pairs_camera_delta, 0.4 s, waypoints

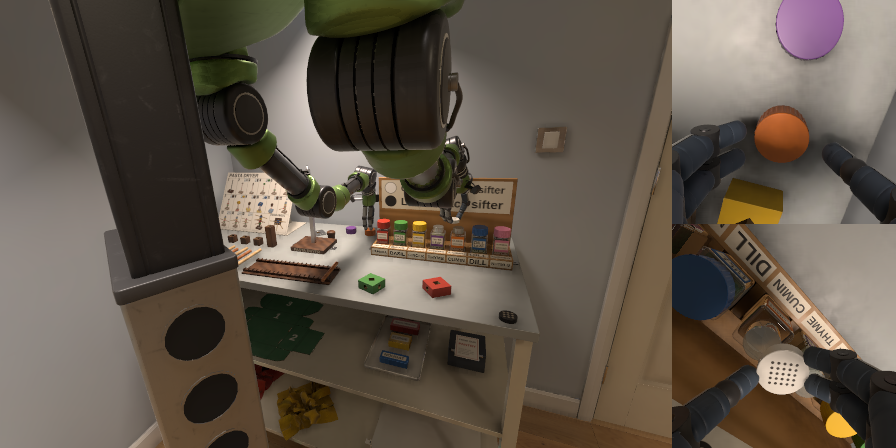R 398 -24 1045, -2 93 36, -88 16 -46, 33, tips 0 -28 145, 12 23 146, -12 22 146. L 149 -1 1352, 6 95 32, 29 -32 90, 57, tips 0 38 145, 12 -36 147, -12 -37 147. Base. Camera 478, -6 -95 -31

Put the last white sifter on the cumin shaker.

R: position x=+21 y=+18 z=+6 grip=-15 thumb thumb_x=+0 thumb_y=+5 thumb_z=-1 index index_x=+0 index_y=-4 index_z=-1 middle middle_x=+0 middle_y=-4 middle_z=-1 | L: position x=+2 y=+25 z=+7 rotation rx=+0.0 ry=+1.9 rz=+0.6 grip=-10 thumb thumb_x=+0 thumb_y=-5 thumb_z=+0 index index_x=+0 index_y=+5 index_z=+0 middle middle_x=+0 middle_y=+5 middle_z=+0 | base forward=+0 left=+0 turn_left=+0.0
